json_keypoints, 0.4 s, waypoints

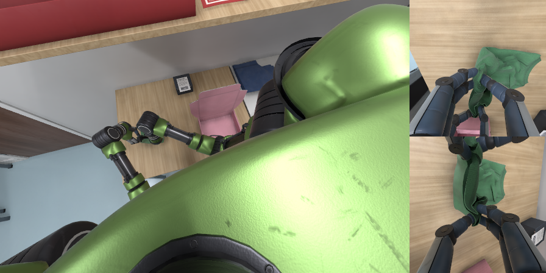R 452 52 914, 48 -2 -88, 84 -30 46, 0, tips 0 -6 146, 12 6 147, -12 5 147. L 487 153 917, -7 -11 -99, 91 -41 -2, 1, tips 0 11 146, 12 -8 147, -12 -6 147. Base. Camera 76 -28 1670, 26 -18 -95, -56 -83 0
{"right": {"points": [393.9, 54.3, 1018.9, 443.2, 54.9, 909.0, 459.9, 49.0, 918.3], "thumb": [0.0, -6.0, 146.1], "index": [11.5, 6.4, 147.2], "middle": [-11.5, 4.5, 147.4]}, "left": {"points": [496.2, 165.2, 1036.2, 496.8, 148.3, 917.0, 478.1, 156.8, 917.4], "thumb": [0.0, 11.0, 145.9], "index": [11.5, -7.5, 147.5], "middle": [-11.5, -5.7, 147.1]}, "base": [0.0, 0.0, 0.000]}

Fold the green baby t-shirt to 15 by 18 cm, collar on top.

{"right": {"points": [436.5, 40.7, 1015.8, 476.8, 44.2, 902.4, 494.2, 38.0, 910.1], "thumb": [0.0, 20.7, 129.4], "index": [11.5, -14.9, 135.8], "middle": [-11.5, -17.5, 135.4]}, "left": {"points": [548.0, 149.0, 1028.8, 534.0, 137.2, 909.8, 516.1, 145.4, 912.7], "thumb": [0.0, -16.0, 130.5], "index": [11.5, 14.9, 135.8], "middle": [-11.5, 15.0, 135.7]}}
